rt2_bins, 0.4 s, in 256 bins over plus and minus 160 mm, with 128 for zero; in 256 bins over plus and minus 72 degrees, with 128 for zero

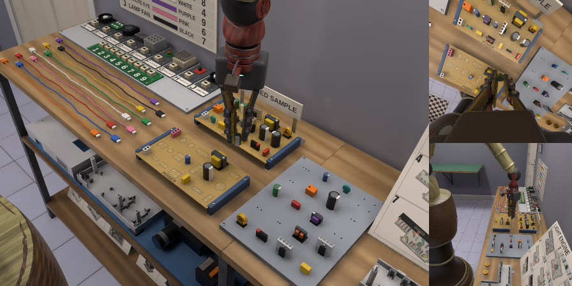R 618 -90 105, 0 0 -100, 44 -90 0, 14. Camera 45 -475 668, 60 46 -65, 62 -78 1

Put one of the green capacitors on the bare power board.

0 121 204 123 128 128 95 255
